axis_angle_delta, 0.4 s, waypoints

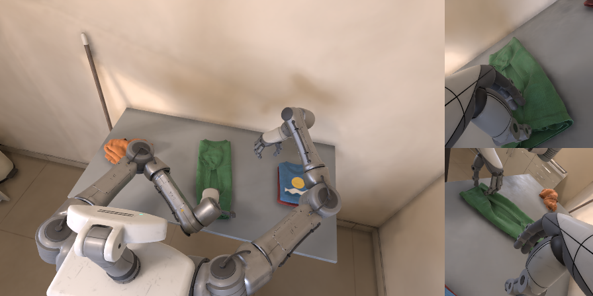R 686 -299 142, 0 0 -100, -26 97 0, 53, tips 13 16 134, 25 85 135, 7 86 135, -11 86 132. L 436 -115 45, 3 1 -100, -97 -23 -4, 34, tips 14 -26 135, 24 -75 135, 7 -76 135, -11 -77 131. Base. Camera -61 -253 1104, 60 13 -79, 22 -97 1

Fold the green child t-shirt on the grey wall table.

right position: 0.0 0.0 0.0; gripper: 5.3; thumb: 0.0 0.0 0.0; index: 0.0 -0.1 0.0; middle: 0.0 -0.1 0.0; ring: 0.0 0.0 0.0
left position: 0.4 0.1 -2.0; gripper: 3.4; thumb: 0.0 0.1 -0.1; index: 0.0 -0.2 0.0; middle: 0.0 0.0 0.0; ring: 0.0 -0.1 0.0
base: 0.0 0.0 0.0
